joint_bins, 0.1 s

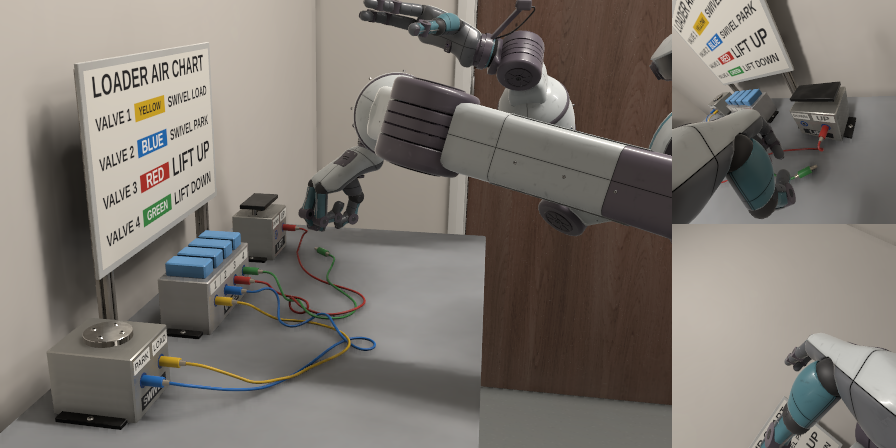R joints 72 57 3 140 30 -59 126, 652 -286 450, 71 70 13, 66 -71 24, 119, tips 21 -14 152, 30 130 154, 6 130 155. L joints 139 -9 -100 75 -107 104 -49, 761 -263 57, 8 -4 -100, -66 -75 -2, 9, tips 24 -37 133, 26 -79 135, 9 -54 93. Torso joints 274. Camera 485 1062 488, 19 -94 -30, -98 -20 0

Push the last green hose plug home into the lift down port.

128 128 128 128 128 128 128 255 128 128 128 128 128 128 128 128 128 128 128 128 128 128 128 128 18 128 128 128 128 128 128 128 128 128 128
